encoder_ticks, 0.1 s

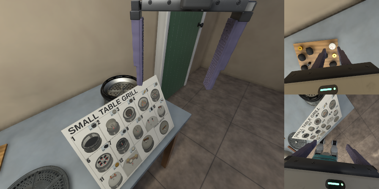R joints 138 16 -99 86 -45 98 -110, 371 -35 418, 0 0 -100, 0 -100 0, 128. L joints 103 97 -108 76 88 -80 18, 325 687 102, 7 5 -100, 62 -79 1, 48. Torso joints 332. Base. Camera 155 9 552, 77 8 -63, 10 -99 0
3616,2229,922,3027,1541,3166,794,128,3225,3149,818,2913,3054,1135,2251,48,332,0,0,2048

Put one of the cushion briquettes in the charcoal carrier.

3617,2228,921,3026,1541,3167,794,128,3264,3148,766,2775,3074,1119,2164,48,332,0,0,2048
